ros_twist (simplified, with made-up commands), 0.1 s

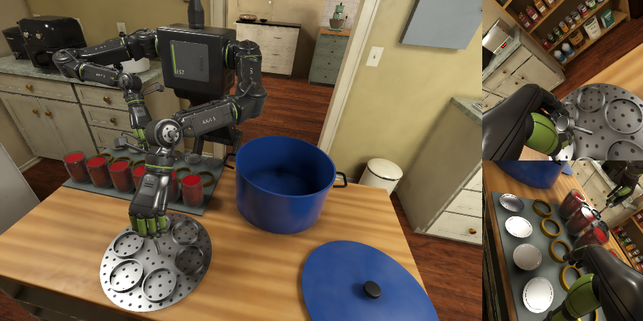R 345 -66 83, -1 0 -100, 68 73 -1, 96, tips 15 -12 123, 21 106 124, 4 106 125, -13 107 122, -28 104 102. L 713 195 123, -1 1 -100, -99 -11 1, 19, tips 15 -29 124, 21 -65 126, 4 -62 125, -12 -58 122, -28 -60 109. Base. Camera 995 482 596, -77 -21 -60, -30 95 5

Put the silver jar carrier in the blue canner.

right_twist: {linear: {x: 0.000, y: 0.000, z: 0.000}, angular: {x: 0.00, y: 0.00, z: 0.00}}
right_gripper: {position: 0.096}
right_thumb: {thumb_x: 0.000, thumb_y: 0.000, thumb_z: 0.000}
right_index: {index_x: 0.000, index_y: 0.000, index_z: 0.000}
right_middle: {middle_x: 0.000, middle_y: 0.000, middle_z: 0.000}
right_ring: {ring_x: 0.000, ring_y: 0.000, ring_z: 0.000}
right_little: {little_x: 0.000, little_y: 0.000, little_z: 0.000}
left_twist: {linear: {x: 0.004, y: 0.007, z: 0.014}, angular: {x: 0.00, y: 0.00, z: 0.00}}
left_gripper: {position: 0.004}
left_thumb: {thumb_x: 0.000, thumb_y: 0.000, thumb_z: 0.000}
left_index: {index_x: 0.000, index_y: 0.000, index_z: 0.000}
left_middle: {middle_x: 0.000, middle_y: 0.000, middle_z: 0.000}
left_ring: {ring_x: 0.000, ring_y: 0.000, ring_z: 0.000}
left_little: {little_x: 0.000, little_y: 0.000, little_z: 0.000}
cmd_vel: {linear: {x: 0.000, y: 0.000}, angular: {z: 0.00}}
